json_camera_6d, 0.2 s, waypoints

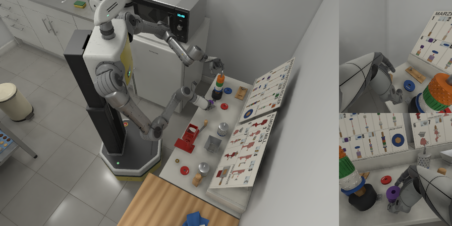R 278 -66 1558, 53 4 85, 66 61 -44, 37, tips 12 13 134, 16 85 136, 7 47 80, -11 43 71. L 344 -279 1587, 41 85 34, -79 52 -33, 37, tips 13 -15 129, 16 -87 130, 7 -47 80, -11 -43 71. Base. Camera 2064, -1 -58 -81
{"right": {"position": [0.278, -0.066, 1.558], "rotation": [0.535, -0.792, -0.295, 0.660, 0.609, -0.439], "gripper": 0.037, "thumb": [0.012, 0.013, 0.134], "index": [0.016, 0.085, 0.136], "middle": [0.007, 0.047, 0.080], "ring": [-0.011, 0.043, 0.071]}, "left": {"position": [0.344, -0.279, 1.587], "rotation": [0.458, 0.135, -0.879, -0.789, 0.517, -0.331], "gripper": 0.037, "thumb": [0.013, -0.015, 0.129], "index": [0.016, -0.087, 0.130], "middle": [0.007, -0.047, 0.080], "ring": [-0.011, -0.043, 0.071]}, "base": [0.000, 0.000, 0.000]}

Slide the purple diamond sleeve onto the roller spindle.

{"right": {"position": [0.278, -0.065, 1.557], "rotation": [0.535, -0.792, -0.295, 0.660, 0.609, -0.439], "gripper": 0.033, "thumb": [0.012, 0.014, 0.134], "index": [0.016, 0.079, 0.136], "middle": [0.006, 0.047, 0.079], "ring": [-0.011, 0.043, 0.071]}, "left": {"position": [0.399, -0.258, 1.599], "rotation": [0.412, 0.245, -0.878, -0.855, 0.438, -0.279], "gripper": 0.035, "thumb": [0.013, -0.017, 0.129], "index": [0.016, -0.085, 0.130], "middle": [0.007, -0.047, 0.079], "ring": [-0.010, -0.043, 0.071]}, "base": [0.000, 0.000, 0.000]}
